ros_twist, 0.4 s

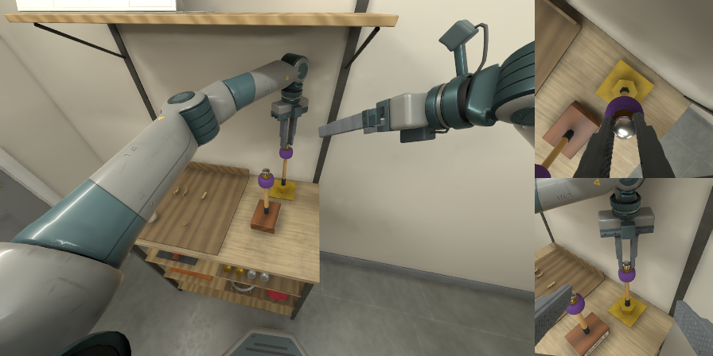R 538 -139 1302, 67 45 -59, 47 -87 -14, 128. L 752 -3 1121, 0 1 -100, 65 -76 0, 25. Base. Camera 139 7 1508, 72 8 -69, 11 -99 0

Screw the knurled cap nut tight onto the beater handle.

right_twist: {linear: {x: 0.000, y: 0.000, z: 0.000}, angular: {x: 0.00, y: 0.00, z: 0.00}}
right_gripper: {position: 0.128}
left_twist: {linear: {x: 0.002, y: 0.001, z: 0.000}, angular: {x: 0.01, y: 0.00, z: 1.81}}
left_gripper: {position: 0.036}
cmd_vel: {linear: {x: 0.000, y: 0.000}, angular: {z: 0.000}}
